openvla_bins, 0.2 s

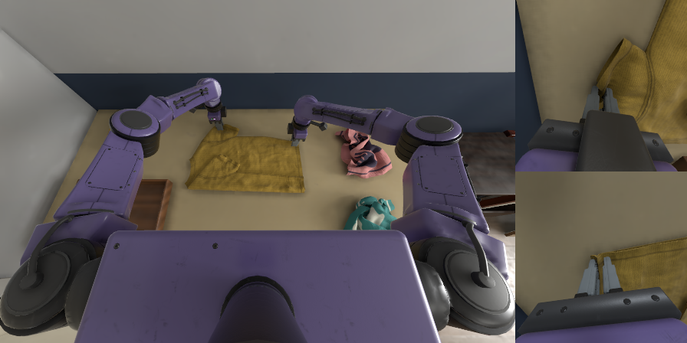R 169 -136 792, 0 41 91, -1 91 -41, 13. L -181 -219 829, 0 40 91, 0 91 -40, 13. Base. Head 0 66. Camera 1481, 0 -41 -91

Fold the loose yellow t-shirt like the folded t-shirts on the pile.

128 128 128 128 128 128 35 128 128 128 128 128 128 34 128 128 128 128 128
